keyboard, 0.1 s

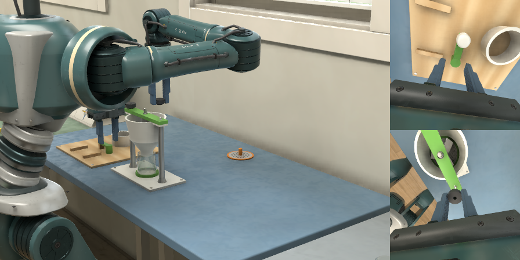R -98 414 1691, 0 100 0, 90 -1 43, 26. L -278 602 1948, 1 100 0, 81 0 59, 40. Base. Camera 658, 0 28 96, 100 1 0

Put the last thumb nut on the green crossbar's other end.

R> x26
